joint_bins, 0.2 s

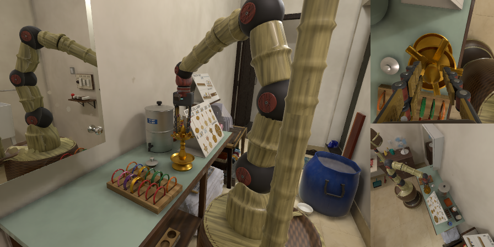R joints 32 -10 23 103 0 64 48, 407 -235 211, 0 1 -100, -99 -16 0, 37. Torso joints 34. Base. Camera 8 547 501, 42 -86 -29, -89 -45 2

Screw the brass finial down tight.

128 128 128 128 127 128 44 71 128 128 128 128
